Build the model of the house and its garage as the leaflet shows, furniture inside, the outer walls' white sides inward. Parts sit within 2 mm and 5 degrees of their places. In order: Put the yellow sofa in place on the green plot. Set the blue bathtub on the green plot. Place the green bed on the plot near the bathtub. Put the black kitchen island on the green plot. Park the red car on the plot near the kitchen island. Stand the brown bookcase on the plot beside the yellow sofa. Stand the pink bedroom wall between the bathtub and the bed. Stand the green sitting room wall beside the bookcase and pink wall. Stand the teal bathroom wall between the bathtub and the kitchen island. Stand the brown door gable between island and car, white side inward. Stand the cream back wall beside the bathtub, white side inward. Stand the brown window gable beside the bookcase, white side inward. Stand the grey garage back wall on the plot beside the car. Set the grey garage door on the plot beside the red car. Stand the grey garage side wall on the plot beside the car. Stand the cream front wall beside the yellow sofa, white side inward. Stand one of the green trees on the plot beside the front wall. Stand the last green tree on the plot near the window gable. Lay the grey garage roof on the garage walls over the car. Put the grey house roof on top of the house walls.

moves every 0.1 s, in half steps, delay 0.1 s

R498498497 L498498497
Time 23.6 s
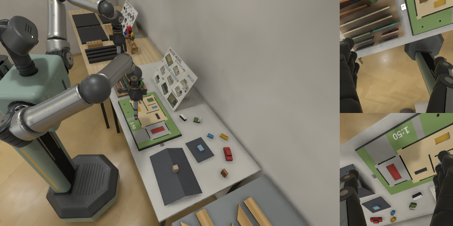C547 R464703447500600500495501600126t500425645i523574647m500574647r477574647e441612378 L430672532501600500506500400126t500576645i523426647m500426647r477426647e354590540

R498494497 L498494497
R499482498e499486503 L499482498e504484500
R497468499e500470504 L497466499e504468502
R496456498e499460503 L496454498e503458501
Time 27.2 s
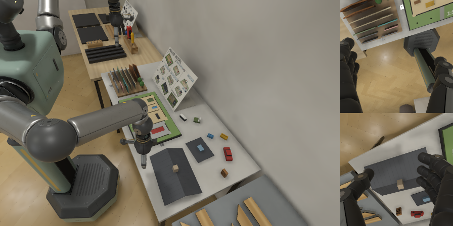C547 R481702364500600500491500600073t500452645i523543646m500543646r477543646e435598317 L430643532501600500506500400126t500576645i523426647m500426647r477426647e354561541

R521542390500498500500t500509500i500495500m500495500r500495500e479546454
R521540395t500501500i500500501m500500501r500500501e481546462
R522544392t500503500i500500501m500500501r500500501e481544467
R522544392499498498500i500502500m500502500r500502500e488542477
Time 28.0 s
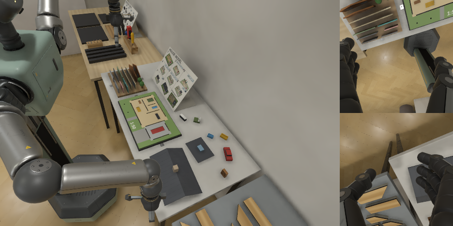C547 R492723315499600500488500599069t500456645i523542647m500542647r477542647e427617301 L430643532501600500506500400126t500576645i523426647m500426647r477426647e354561541

R518542408499498498500
R515534429
R507528455
R503516479
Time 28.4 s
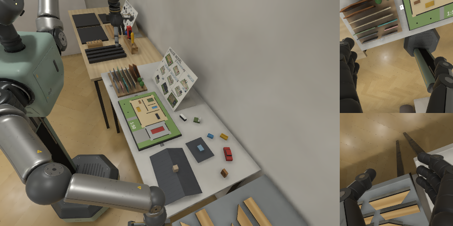C547 R496732297499600501488499599069t500456645i523542647m500542647r477542647e429625303 L430643531501600500506500400126t500576645i523426647m500426647r477426647e354562540

R500506496
R498500501500500500500
hold
hold
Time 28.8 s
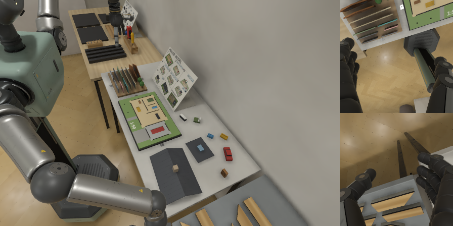C547 R496733296499600501488499599069t500456645i523542647m500542647r477542647e430627305 L430643532501600500506500400126t500576645i523426647m500426647r477426647e354562540

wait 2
R496496500
hold
R496496500
hold
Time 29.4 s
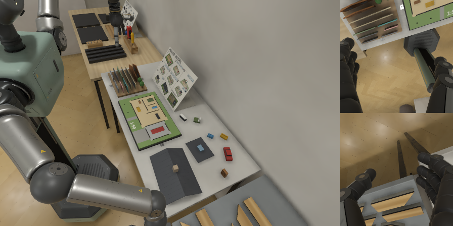C547 R496733296499600500487500599069t500456645i523542647m500542647r477542647e430627304 L430643532500600500506500400126t500576645i523426647m500426647r477426647e354562540

hold
hold
B501499503
B505497510
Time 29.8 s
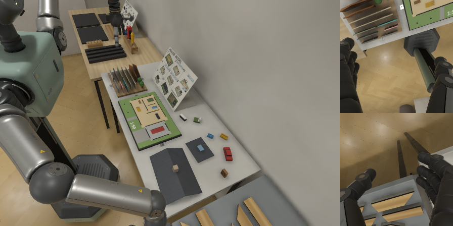C547 R496733296499600500487499599069t500456645i523542647m500542647r477542647e430627304 L430643532501600500506500400126t500576645i523426647m500426647r477426647e354562540

B510494521
B516491533
B521489544
B525487553
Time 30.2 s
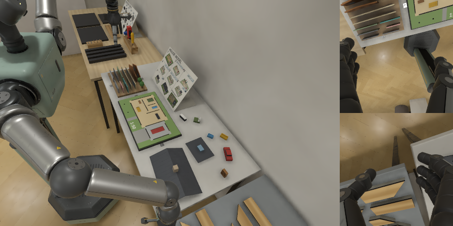C547 R510733305500600500480499598069t500456645i523542647m500542647r477542647e441627308 L426643535501600500514500401126t500576645i523426647m500426647r477426647e351562538

B529485560
B532484566
B534483572
B536482576
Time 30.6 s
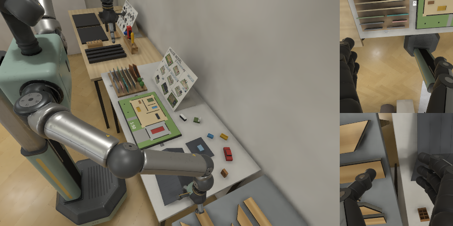C547 R539733329499600500464499593069t500456645i523542647m500542647r477542647e473627322 L418643542500600500530500404126t500576645i523426647m500426647r477426647e343562532

B537482577
B537482576
B535482574
B533483571
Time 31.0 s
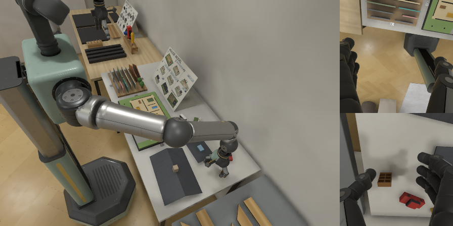C547 R572733371499600500443499582069t500456645i523542647m500542647r477542647e510627348 L405643549500600500551500414126t500576645i523426647m500426647r477426647e334562522

B531485565
B528486558
B523487550
B518490540
